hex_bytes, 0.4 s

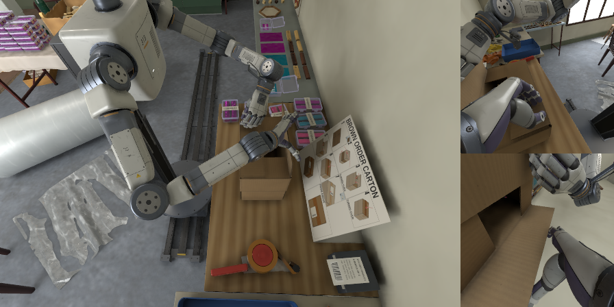R 212 635 485, 88 47 -2, 3 -1 100, 96, tips 15 -36 106, 17 129 107, 4 130 108, -13 131 105, -31 125 83. L 22 691 641, -50 87 1, 3 0 100, 20, tips 15 -29 124, 21 -64 126, 4 -64 125, -12 -64 122, -27 -67 109. Base. Camera 1719, -4 82 56, 100 5 0

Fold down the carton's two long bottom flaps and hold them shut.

A1D7FF6F080BA637FB000800800800800800800800800800800800800800800800800800800800800800CB78008008008008008008008008008067F3801800800800800800800
